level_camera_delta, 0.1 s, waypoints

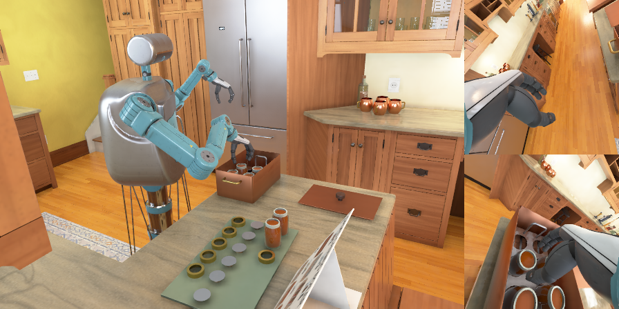R 13 598 1495, 0 100 1, 86 0 51, 59, tips 15 10 125, 24 84 126, 6 84 126. L -65 413 1937, 0 100 0, -99 0 -14, 44, tips 15 -18 124, 24 -76 125, 6 -76 126. Base. Camera 735, -2 36 93, 100 5 0

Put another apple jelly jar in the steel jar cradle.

R512470436499500500502t500499500i500502500m500501500 L500500500500500500501t500500500i500500500 B500500500
